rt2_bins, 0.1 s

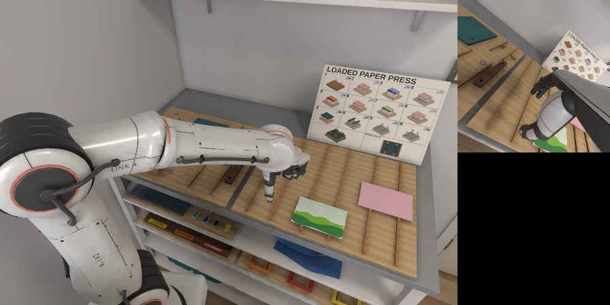R 434 -298 100, 1 0 -100, 94 -34 1, 90, tips 21 11 177, 34 122 178, 9 122 178, -14 57 94, -30 55 84. Base. Camera -159 -250 742, 75 12 -66, 11 -99 -5

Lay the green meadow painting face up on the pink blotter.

0 121 110 127 128 128 128 87 128 128 128 128 128 128 128 128 128 128 128 128 128 128 128 128 128 128
